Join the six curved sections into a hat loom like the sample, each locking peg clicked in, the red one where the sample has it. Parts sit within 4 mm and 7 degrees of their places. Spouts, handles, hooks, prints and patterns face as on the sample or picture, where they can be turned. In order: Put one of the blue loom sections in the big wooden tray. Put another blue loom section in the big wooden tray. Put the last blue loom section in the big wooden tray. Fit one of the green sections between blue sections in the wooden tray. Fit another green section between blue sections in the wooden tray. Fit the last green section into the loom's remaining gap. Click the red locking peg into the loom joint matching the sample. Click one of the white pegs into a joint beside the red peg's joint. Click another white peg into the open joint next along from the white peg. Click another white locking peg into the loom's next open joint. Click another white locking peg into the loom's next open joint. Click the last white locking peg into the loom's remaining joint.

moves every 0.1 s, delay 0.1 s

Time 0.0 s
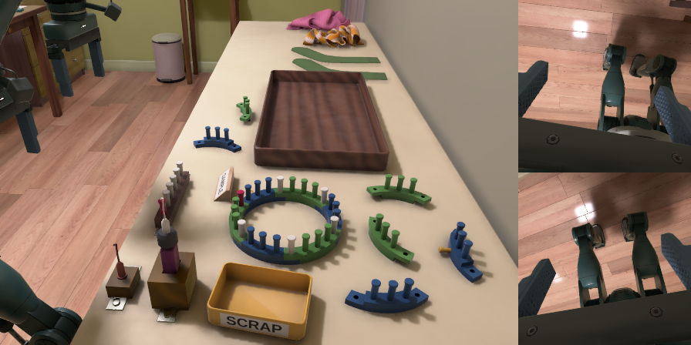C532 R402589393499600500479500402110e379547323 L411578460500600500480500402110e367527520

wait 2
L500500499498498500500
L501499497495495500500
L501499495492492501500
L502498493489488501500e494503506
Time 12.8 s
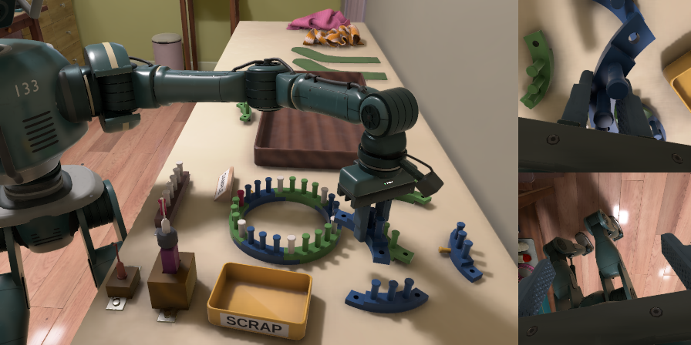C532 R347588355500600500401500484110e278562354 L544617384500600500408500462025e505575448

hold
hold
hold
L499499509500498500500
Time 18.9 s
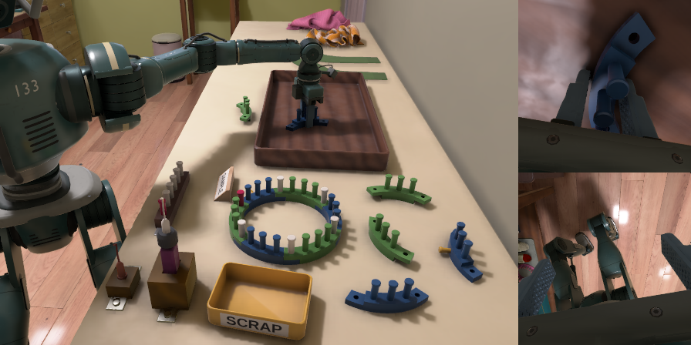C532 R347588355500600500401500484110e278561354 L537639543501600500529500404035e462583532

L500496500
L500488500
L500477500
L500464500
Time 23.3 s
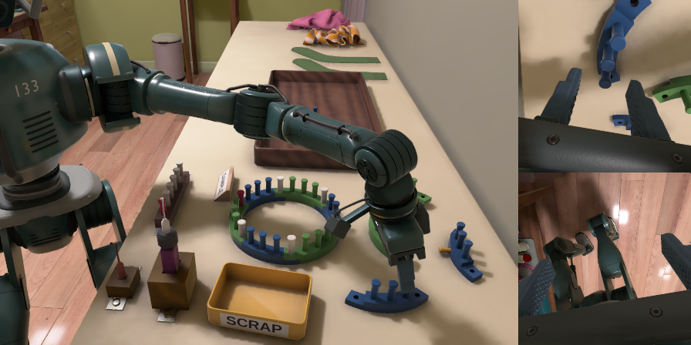C532 R347588355500600500401500484110e278561354 L554625369526596501498500600043e500582431

L496524500499500500500
L496525500
L498523500
L499519500
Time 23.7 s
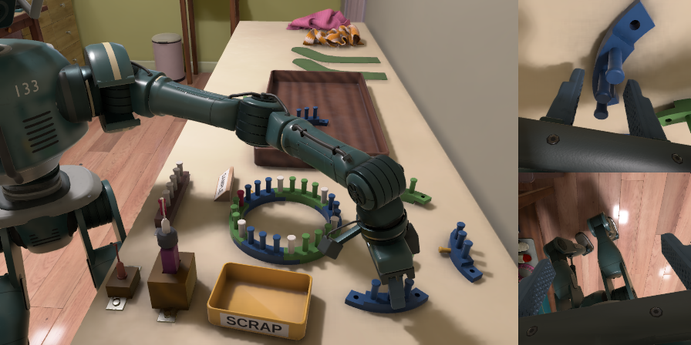C532 R347588355500600500401500484110e278561354 L552635369526596500498500600042e501587434

L500515500
L500509500
L500503500
hold
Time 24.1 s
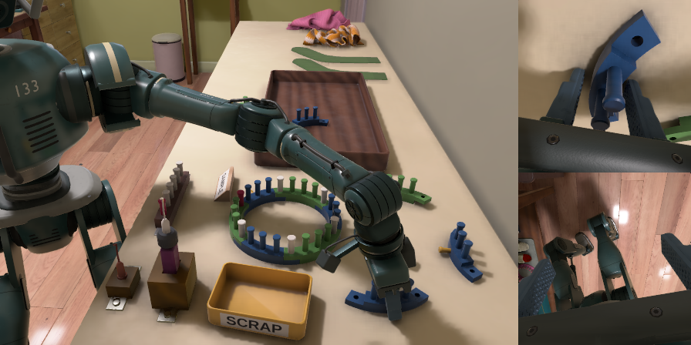C532 R347588355500600500401500484110e278561354 L552641369526596500498500600042e500590434

L500500500500500500460
L500500500500500500460
L500500500500500500460
hold
hold
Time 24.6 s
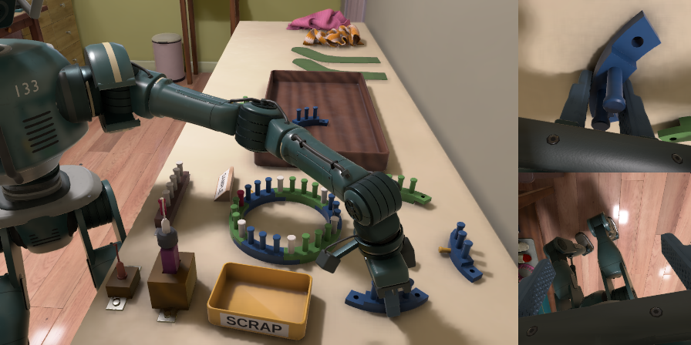C532 R347588355500600500401500484110e278561354 L552641369526596500498500600025e501590434

hold
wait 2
L500491500
L500481500
L500467500
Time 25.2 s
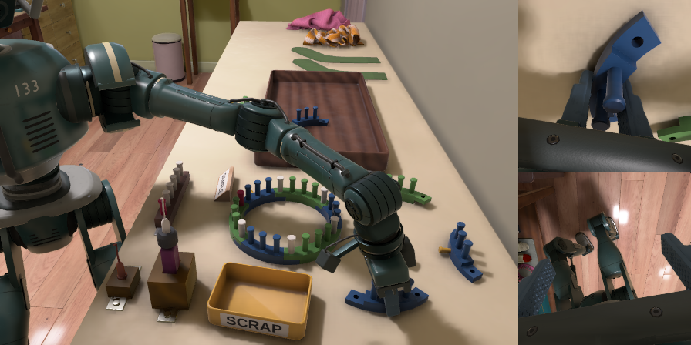C532 R347588355499600500401500484110e278561354 L552640369526596500498500600025e501590434

L500459502500499500500e502479499
L501459514500496500500
L503467530500492500500
L505481544500489500500
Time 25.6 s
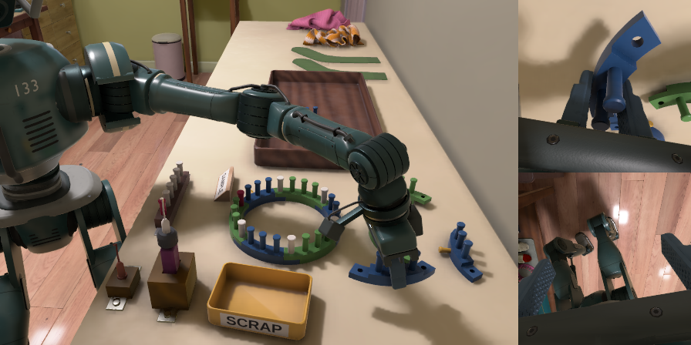C532 R347588355500600500401500484110e278561354 L553624371527596501495501600025e502582436

L506491552500487500500
L506497555501486501500
L506497556501485501500
L506497555500485500500
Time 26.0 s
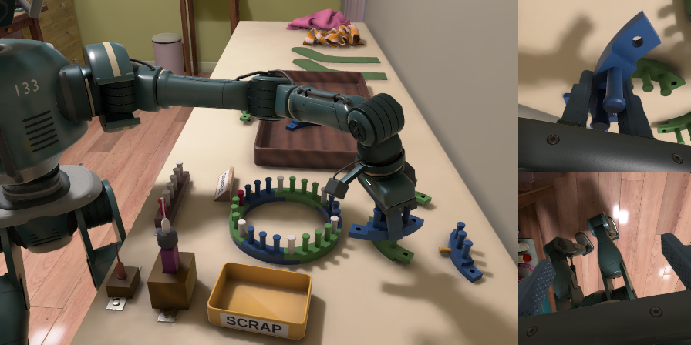C532 R347588355500600500401500484110e278561354 L555619391526596505477501597025e506582454

L506497555500485500500
L506498555500486500500
L506498555500486500500
L506498555500486500500
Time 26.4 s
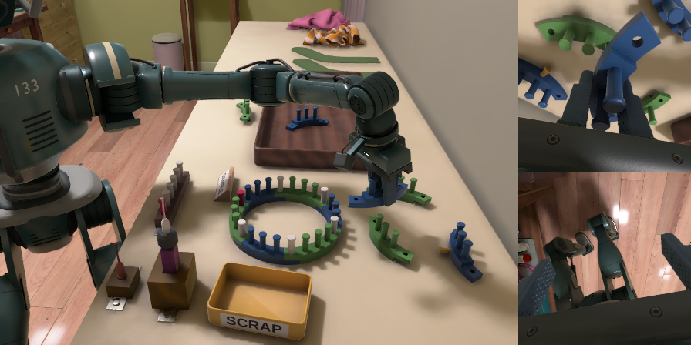C532 R347588355500600500401500484110e278561354 L558618415524596511457501590025e506582472

L506498555500485500500
L506499555501485500500
L506498554501486500500
L506499555500486501500
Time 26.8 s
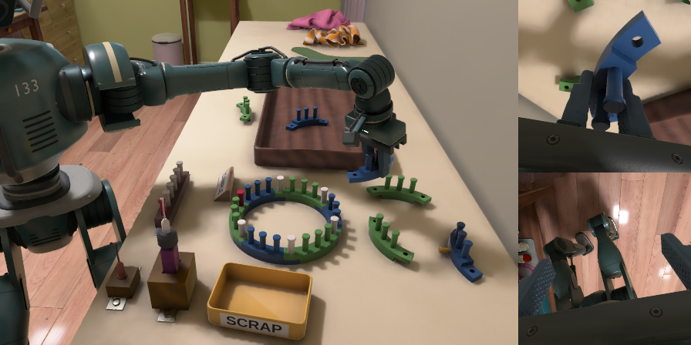C532 R347588355500600500401500484110e278561354 L561617438522596516439501579025e502580487

L506499555500485500500
L506500555500485500500
L505500554500486500500e488497523
L505500555500486500500e490500519
